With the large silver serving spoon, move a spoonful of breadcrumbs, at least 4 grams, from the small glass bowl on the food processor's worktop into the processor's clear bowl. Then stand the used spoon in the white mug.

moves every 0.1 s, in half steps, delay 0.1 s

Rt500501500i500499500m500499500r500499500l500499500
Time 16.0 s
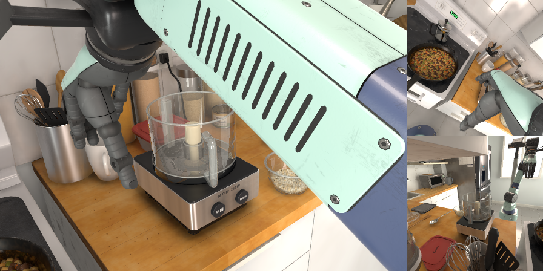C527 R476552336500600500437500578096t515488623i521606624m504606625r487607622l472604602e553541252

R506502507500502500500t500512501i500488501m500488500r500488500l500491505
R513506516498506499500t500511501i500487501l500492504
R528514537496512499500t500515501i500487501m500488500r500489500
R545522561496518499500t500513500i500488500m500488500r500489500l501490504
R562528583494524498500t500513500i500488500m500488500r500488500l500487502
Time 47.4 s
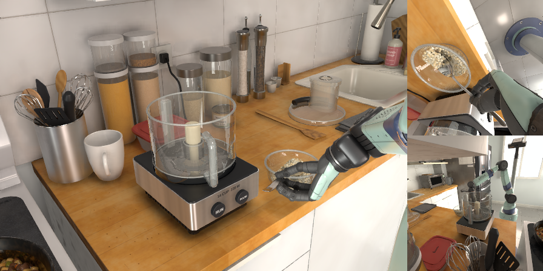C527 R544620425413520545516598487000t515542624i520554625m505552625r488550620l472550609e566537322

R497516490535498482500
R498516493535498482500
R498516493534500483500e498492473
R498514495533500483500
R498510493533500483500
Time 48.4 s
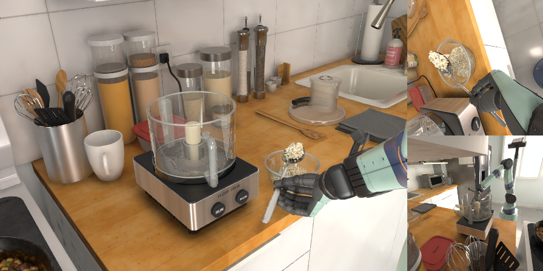C527 R543623423417518552538587532000t515542624i520554625m505552625r488550620l472550609e561534310

hold
hold
hold
hold
hold
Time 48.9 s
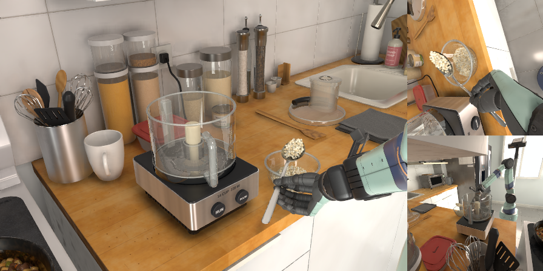C527 R543622422417517553541584536000t515542624i520554625m505552625r488550620l472550609e560533307

hold
hold
hold
hold
hold
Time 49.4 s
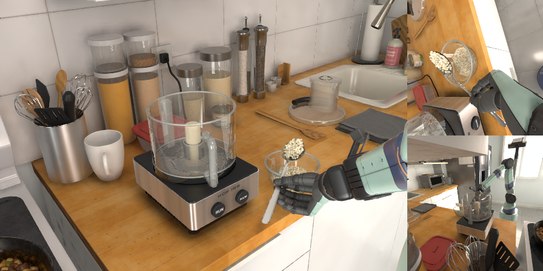C527 R543622422417517553541584536000t515542624i520554625m505552625r488550620l472550609e560533307

hold
R501488498500496500500
R498476495499492502500
R498452488499484502500
R496432483499476504500
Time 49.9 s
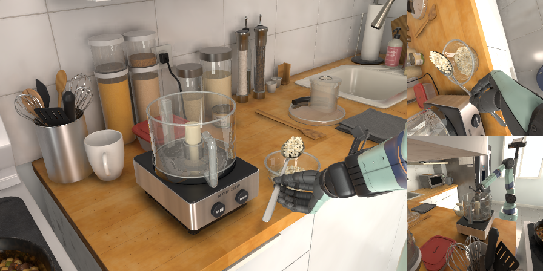C527 R542620422416517551539584537000t515542624i520554625m505552625r488550620l472550609e559533307

R495412479497468503500
R495400479496464505500
R494394478494462504500
R495392479496462505500
R491392479497460503500
